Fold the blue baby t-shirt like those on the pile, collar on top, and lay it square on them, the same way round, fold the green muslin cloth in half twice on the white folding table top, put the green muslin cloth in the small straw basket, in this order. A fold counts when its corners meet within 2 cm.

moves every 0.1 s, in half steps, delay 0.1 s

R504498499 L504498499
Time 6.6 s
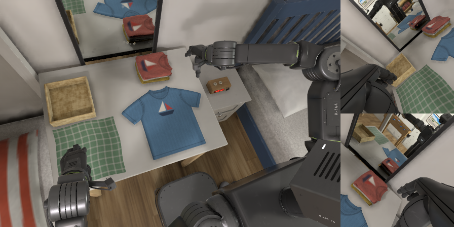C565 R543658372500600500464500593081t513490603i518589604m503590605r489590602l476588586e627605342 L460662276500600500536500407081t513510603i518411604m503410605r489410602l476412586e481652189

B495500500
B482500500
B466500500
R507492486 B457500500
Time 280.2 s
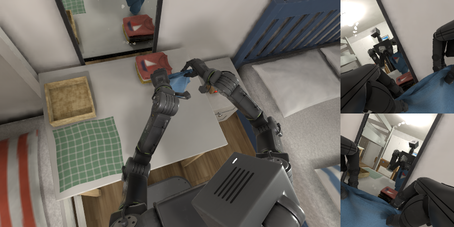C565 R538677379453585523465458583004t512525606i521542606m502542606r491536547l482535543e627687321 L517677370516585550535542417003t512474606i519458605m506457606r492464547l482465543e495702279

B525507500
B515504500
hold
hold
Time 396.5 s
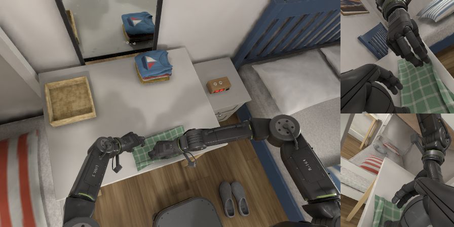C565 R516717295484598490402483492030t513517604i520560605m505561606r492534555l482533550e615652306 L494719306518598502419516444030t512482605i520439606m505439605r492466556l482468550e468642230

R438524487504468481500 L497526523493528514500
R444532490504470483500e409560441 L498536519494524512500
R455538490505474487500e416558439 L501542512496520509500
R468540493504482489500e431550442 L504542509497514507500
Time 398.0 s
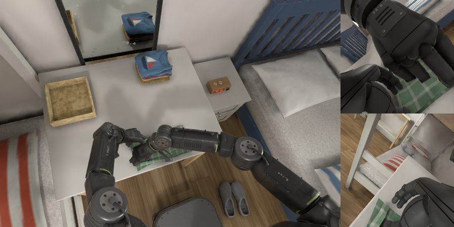C565 R500728292504600492407500464030t513517604i520560605m505561606r492534555l482533550e590666289 L493731311507600493407504464030t512482605i520439606m505439605r492466556l482468550e480652245

hold
R504496499
hold
hold
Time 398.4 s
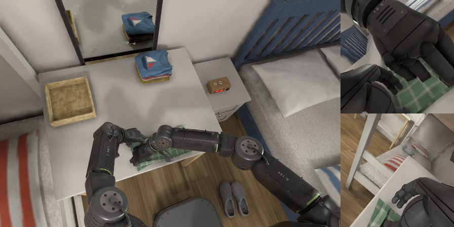C565 R501728292504600492407500464030t513517604i520560605m505561606r492534555l482533550e590666290 L493731312507600493407504464030t512482605i520439606m505439605r492466556l482468550e480652245

R502498500500500502500 L502498498502500502500
R502500502502500502500 L503498497503500503500
R501502506505502503500 L503500497505500503500
R502504508507502505500 L503500497505500505500
R501508512507500505500 L503502497507500505500
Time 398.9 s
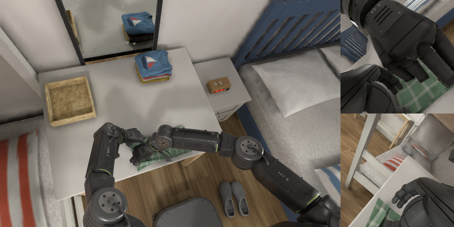C565 R500728293503600493407500464030t513517604i520560605m505561606r492534555l482533550e590666290 L493731311506600494407503464030t512482605i520439606m505439605r492466556l482468550e479651245

R503510512507500505500 L503504497508500506500
R500514510507500505500 L503508495507498505500
R501516506 L503508495
R502518502 L503508497
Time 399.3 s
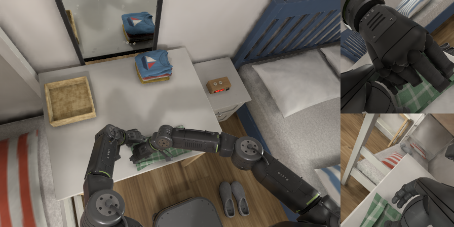C565 R500730295500600497407499464030t513517604i520560605m505561606r492534555l482533550e591667290 L493732311503600498407502464030t512482605i520439606m505439605r492466556l482468550e478650243

R502516500 L503506497
R502512500 L502506500
R502506500
R504502499
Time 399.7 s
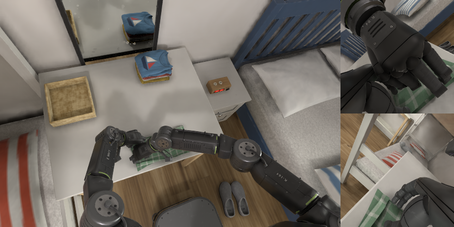C565 R500733296500600498407499464030t513517604i520560605m505561606r492534555l482533550e590669288 L493733311503600499407502464030t512482605i520439606m505439605r492466556l482468550e478651243

hold
L503498497
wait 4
L504500499
L504502499
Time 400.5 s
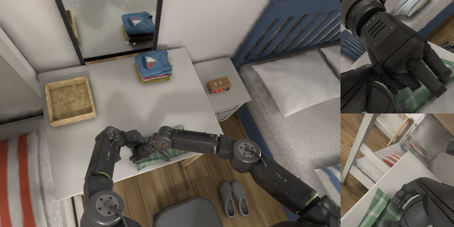C565 R500734296500600498407499464030t513517604i520560605m505561606r492534555l482533550e590669288 L493734311503600499407502464030t512482605i520439606m505439605r492466556l482468550e478652243

L504504499
L502506498
L502506498
L502506498
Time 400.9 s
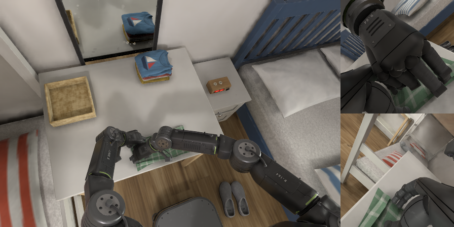C565 R500734296500600498407499464030t513517604i520560605m505561606r492534555l482533550e590669288 L493734311503600499407502464030t513482605i520439606m505439605r492466556l482468550e478652243

Lt500501500
L502504498
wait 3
R503500497
R506502499
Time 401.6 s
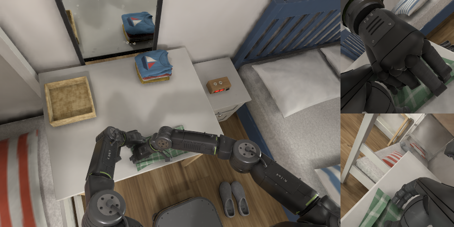C565 R500734296499600498407499464030t513517604i520560605m505561606r492534555l482533550e589670288 L493735311502600499407502464030t513482604i520439606m505439605r492466556l482468550e478652244

R507504496
R509504496 Lt500502501
R510502491
R509500488
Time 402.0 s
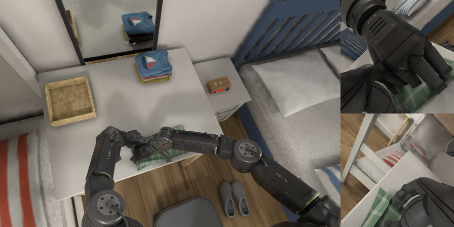C565 R501734296500600498407499464030t513517604i520560605m505561606r492534555l482533550e590670288 L493735311502600499407502464030t513482604i520439606m505439605r492466556l482468550e478652244

R509498484
R509498484
R511498483e512508506
R509498484e511510502
